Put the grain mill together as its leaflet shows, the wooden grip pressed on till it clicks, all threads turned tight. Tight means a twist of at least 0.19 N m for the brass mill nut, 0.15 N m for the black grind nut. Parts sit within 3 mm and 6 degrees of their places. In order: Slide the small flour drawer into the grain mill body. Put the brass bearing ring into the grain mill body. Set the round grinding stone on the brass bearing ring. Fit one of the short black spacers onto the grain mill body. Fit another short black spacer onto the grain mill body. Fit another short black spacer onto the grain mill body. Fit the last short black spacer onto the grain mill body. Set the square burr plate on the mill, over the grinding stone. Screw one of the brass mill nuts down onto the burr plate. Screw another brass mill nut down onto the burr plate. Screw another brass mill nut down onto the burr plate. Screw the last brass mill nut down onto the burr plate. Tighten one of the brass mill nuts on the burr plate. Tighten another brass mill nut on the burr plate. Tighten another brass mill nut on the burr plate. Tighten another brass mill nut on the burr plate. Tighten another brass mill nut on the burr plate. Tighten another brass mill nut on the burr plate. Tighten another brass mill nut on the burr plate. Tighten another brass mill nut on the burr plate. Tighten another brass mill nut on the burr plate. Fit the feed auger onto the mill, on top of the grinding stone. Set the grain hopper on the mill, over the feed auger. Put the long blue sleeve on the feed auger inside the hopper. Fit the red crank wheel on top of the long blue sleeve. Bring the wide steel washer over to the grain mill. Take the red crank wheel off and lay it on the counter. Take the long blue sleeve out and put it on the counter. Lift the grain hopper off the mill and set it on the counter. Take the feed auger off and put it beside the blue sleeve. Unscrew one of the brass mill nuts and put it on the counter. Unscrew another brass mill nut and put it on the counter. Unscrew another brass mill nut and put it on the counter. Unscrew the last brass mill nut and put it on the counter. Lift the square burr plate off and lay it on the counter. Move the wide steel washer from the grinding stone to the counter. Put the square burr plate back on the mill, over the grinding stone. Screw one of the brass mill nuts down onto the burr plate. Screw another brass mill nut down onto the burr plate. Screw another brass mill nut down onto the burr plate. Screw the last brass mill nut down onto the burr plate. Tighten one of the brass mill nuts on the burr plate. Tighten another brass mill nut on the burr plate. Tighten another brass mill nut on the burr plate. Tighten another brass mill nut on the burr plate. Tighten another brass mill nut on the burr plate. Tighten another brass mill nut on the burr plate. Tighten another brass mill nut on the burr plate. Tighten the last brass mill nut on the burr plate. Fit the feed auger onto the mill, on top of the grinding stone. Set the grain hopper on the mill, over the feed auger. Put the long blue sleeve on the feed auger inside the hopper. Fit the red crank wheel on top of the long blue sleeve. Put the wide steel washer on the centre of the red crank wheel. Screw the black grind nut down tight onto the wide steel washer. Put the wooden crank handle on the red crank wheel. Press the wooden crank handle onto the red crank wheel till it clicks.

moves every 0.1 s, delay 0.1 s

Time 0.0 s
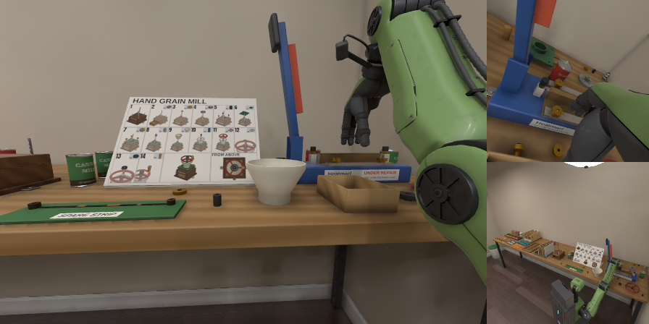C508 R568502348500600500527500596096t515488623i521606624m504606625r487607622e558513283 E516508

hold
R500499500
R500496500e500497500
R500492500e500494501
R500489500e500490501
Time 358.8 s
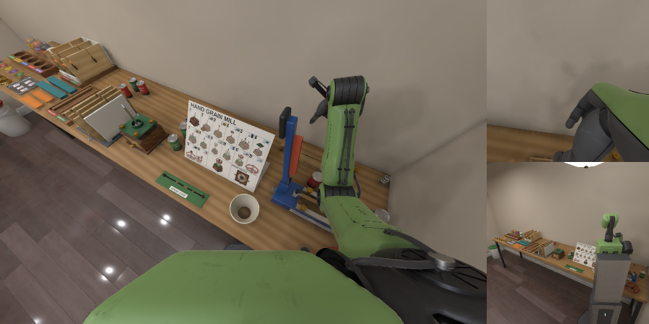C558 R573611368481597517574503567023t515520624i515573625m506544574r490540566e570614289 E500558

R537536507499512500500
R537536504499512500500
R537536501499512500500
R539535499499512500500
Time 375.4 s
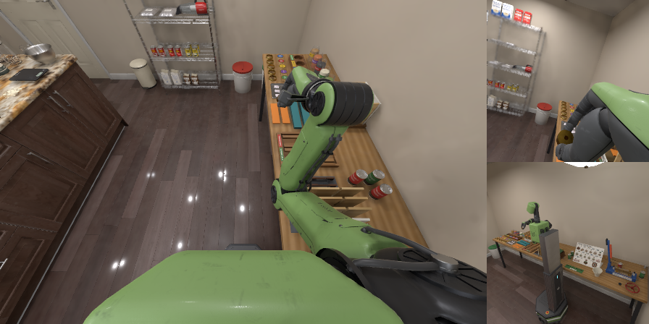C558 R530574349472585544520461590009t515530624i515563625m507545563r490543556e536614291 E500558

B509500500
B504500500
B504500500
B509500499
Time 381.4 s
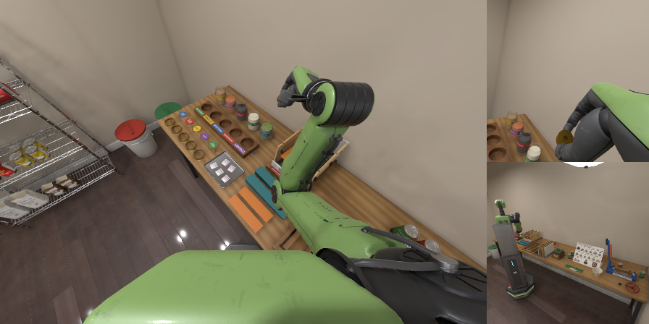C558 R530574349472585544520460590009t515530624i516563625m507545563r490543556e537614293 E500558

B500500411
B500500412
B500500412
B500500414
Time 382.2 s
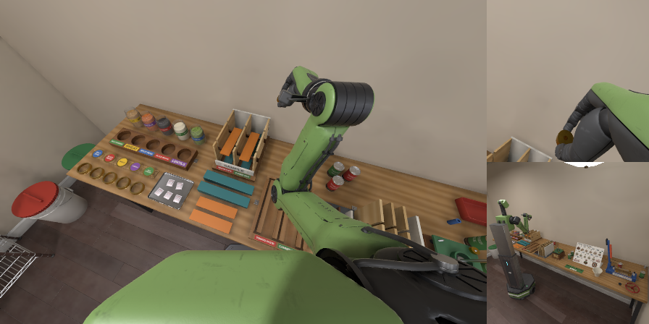C558 R530574349472585544520460590009t515530624i516563625m507545563r490543556e537614293 E500558

B500500426
B500500430
B500500435
B500500440
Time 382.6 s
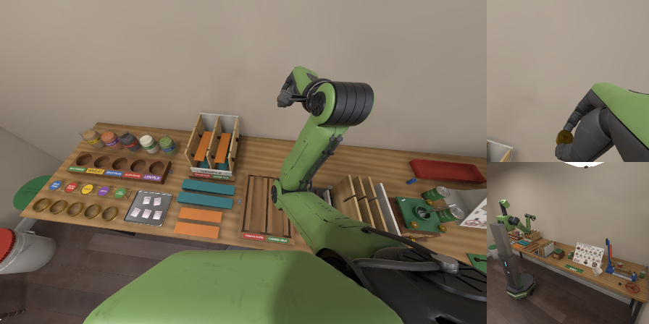C558 R530574349472585544520460590009t515530624i516563625m507545563r490543556e537614293 E500558

B500500444
B500500449
B500500455
R499500500 B500500461
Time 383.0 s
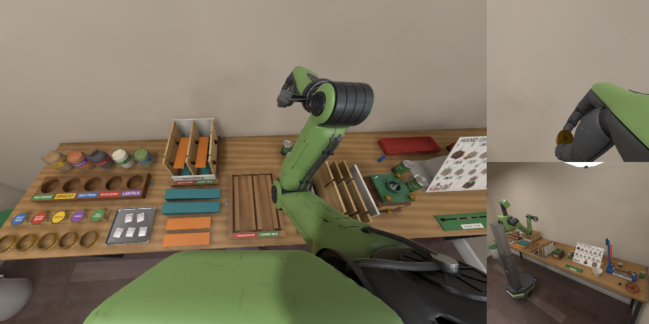C558 R530574349472585544520460590009t515530624i516563625m507545563r490543556e535614294 E500558

B500500467
B500500472
B500500479
B500500485
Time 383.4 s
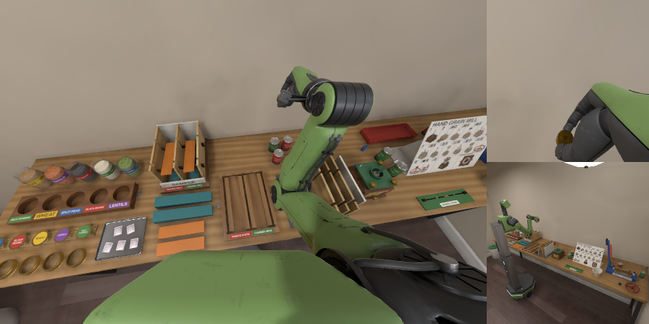C558 R530574349472585544520460590009t515530624i516563625m507545563r490543556e536614293 E500558

R499500500 B500500492
hold
hold
hold
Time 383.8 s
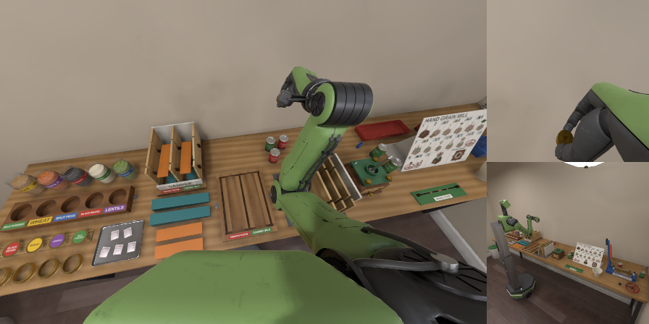C558 R530574349472585544520460590009t515530624i516563625m507545563r490543556e536614293 E500558

R508510509496504501500t502511497i501490497
R518520519492509503500
R526528525489512504500
R530531527489514504500
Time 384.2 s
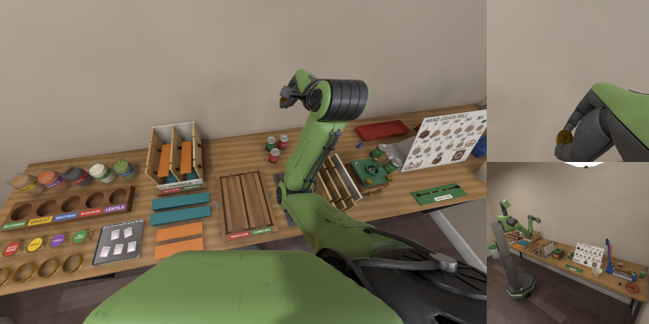C558 R534580354473588539528468590009t516530624i515563625m507545563r490543556e541615293 E500558

R533533526489515504500
R535533523490516504500
R538533519491516504500
R542534517492517503500
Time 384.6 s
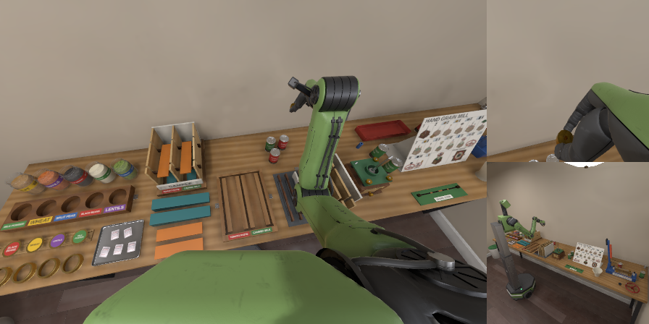C558 R548594364475592531549485586009t517530624i515563625m507545563r490543556e553616291 E500558

R544533514492517503500
R545533511493517502500
R546532508494517502500
R548530506494517501500
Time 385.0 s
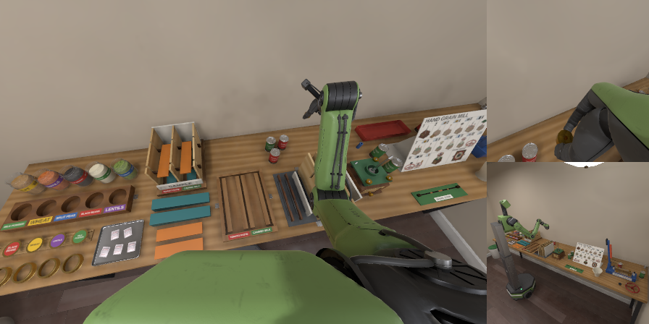C558 R566608370478594526569496573009t517530624i515563625m507545563r490543556e565616288 E500558

R549528503494517501500
R550527500495517501500
R550526497496517500500
R551525494497517500500
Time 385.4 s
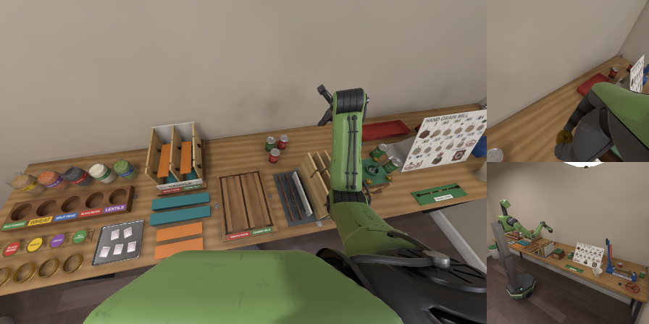C558 R589622371483596523586503551009t517530624i515563625m507545563r490543556e578614284 E500558

R551523492497517499500t500511497
R551521490497517499500
R551519487498517499500
R552518485498517498500
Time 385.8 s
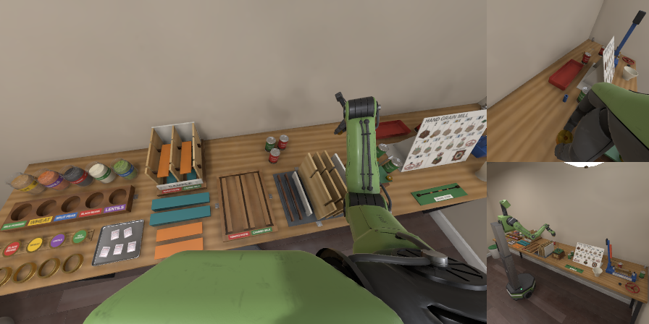C558 R608630369488597522595505531009t516530624i515563625m507545563r490543556e585612282 E500558

R552516483499516498500
R551514480499516498500
R549512479500516497500
R545511479500514497500
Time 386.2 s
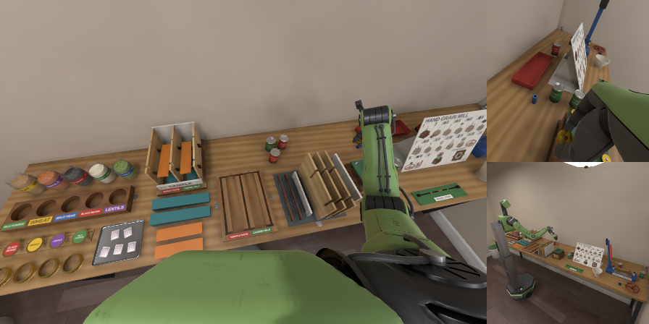C558 R630637362496597522600502507009t516530624i515563625m507545563r490543556e594608278 E500558

R532516484500509498500
R517519490
R506514495
hold
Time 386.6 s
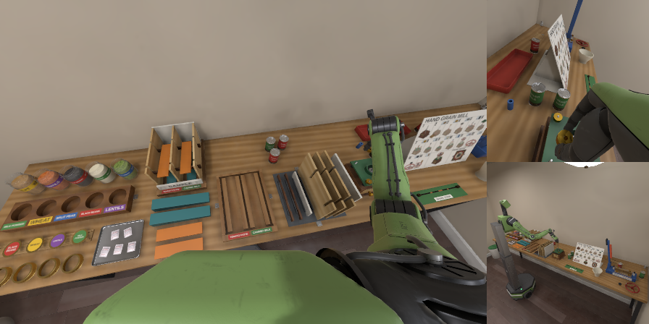C558 R642644356501597522600500496009t516530624i515563625m507545563r490543556e598607274 E500558

hold
hold
Rt499511497
R500500500
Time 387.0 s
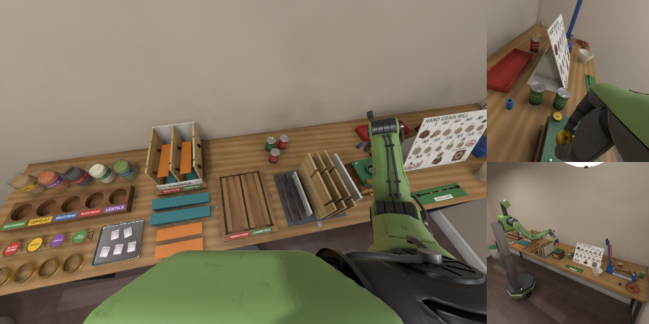C558 R642645356501597523600500496009t516530624i515563625m507545563r490543556e598607274 E500558

R500504500e500505500
R500512500e500513500
R499521500e500520500
R499526500e499523500
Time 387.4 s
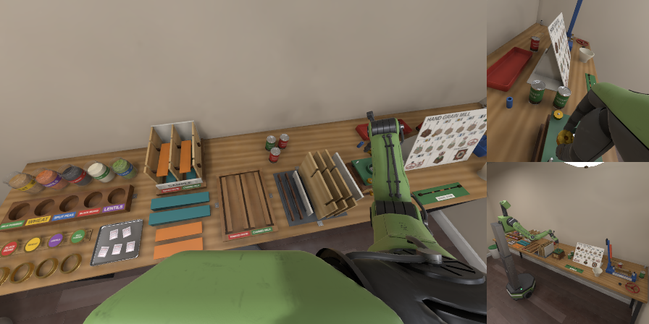C558 R642645356501597523600500496009t515530624i515563625m507545563r490543556e599606274 E500558

R500526500e499523500
R500523500e500522500
R499521500e500522500
R499516500e501521501
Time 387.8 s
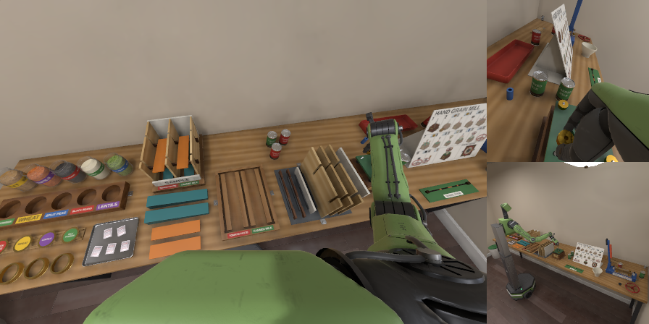C558 R642646356501597523600500496009t515530624i515563625m507545563r490543556e598607274 E500558

Re501513501
hold
hold
hold
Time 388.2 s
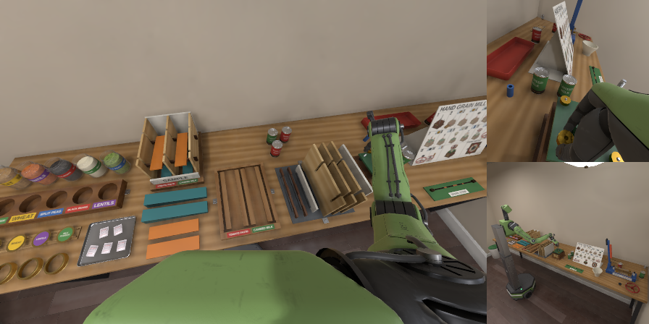C558 R642645356501597523600500496009t515530624i515563625m507545563r490543556e598607274 E500558

hold
R500506501500499500500
R500511501500498500500
R500512500500498500500t502511497
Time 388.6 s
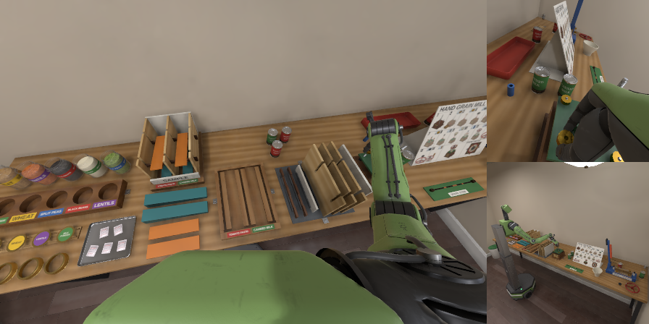C558 R642646356500597523600500497009t515530624i515563625m507545563r490543556e598607274 E500558

R500510499500498500500
R499510499500498500500
R499509500500498500500
R500506500
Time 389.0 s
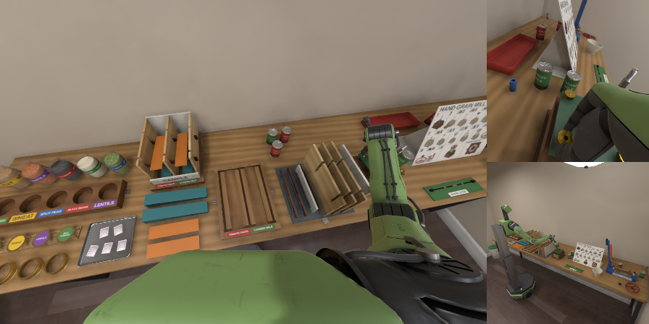C558 R642651356500597522600500500009t515530624i515563625m507545563r490543556e597609273 E500558

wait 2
R499501501t500505499i501494499
Rt500499500i500499500
Rt500498500i500501500
Rt500497500i500502500
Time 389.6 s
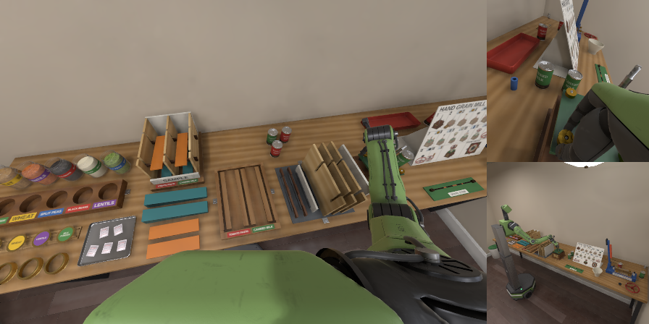C558 R642652356500597523600500501010t515529624i515565626m507545563r490543556e597609273 E500558

Rt500496500i500503500
Rt500495500i500505500m500500502r500499502
Rt500496500m500499506r500499505
Rm500498508r500499506
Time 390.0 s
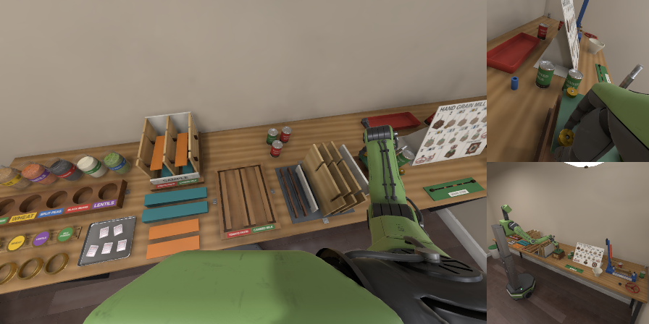C558 R642652356500597523600500501017t515525624i515569626m507545564r490542557e597609273 E500558

Rm499499507r500499506
Rt500499500m499500505r500499505
Rr500499504
Rm500500502
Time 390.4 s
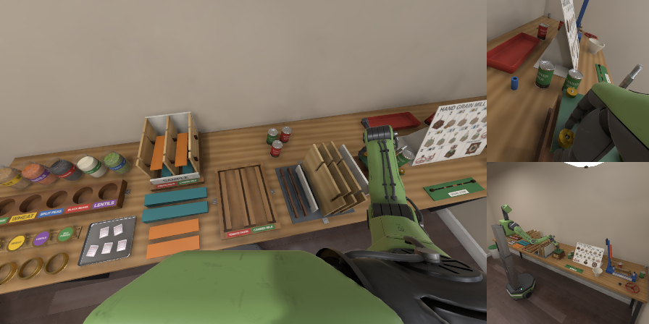C558 R642652356500597523600500501019t515523624i515571626m506543572r490541564e597609273 E500558

R500500500497497499500
R501501501492492499500
R500501502489488499500
R500501502489487499500
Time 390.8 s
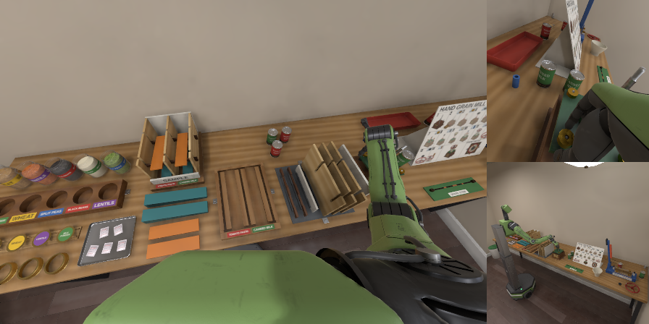C558 R642652356499598518600500506019t515523624i515571626m506543574r490540566e597608274 E500558

R500501502490487498500
R500501501491488498500
R499500501494490498500
R499501501497495499500
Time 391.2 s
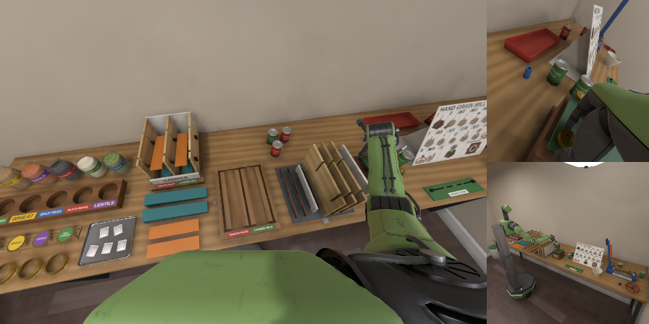C558 R642653356500600501596500526019t515523624i515571626m506543574r490540566e596607277 E500558

hold
hold
R494501498
R490501496
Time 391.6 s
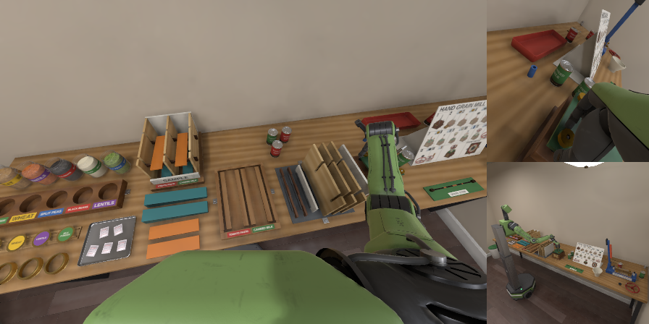C558 R642653357500600500596500529019t515523624i515571626m506543574r490540566e596607278 E500558

R491500491500503500500
R494500488500505500500i500497499
R493501488499505500500i500494499
R489501491i500492499
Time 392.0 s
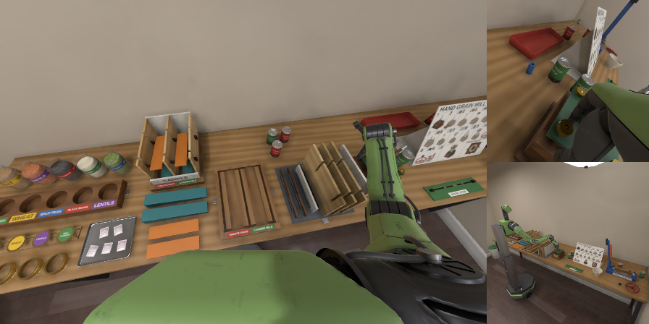C558 R639653353500600500597500526022t515523624i515576626m506543574r490540566e596609274 E500558

R486500496500499500500i501492499
R485500503500496500500i501493499
R487500510500494500500
R490500515500492500500
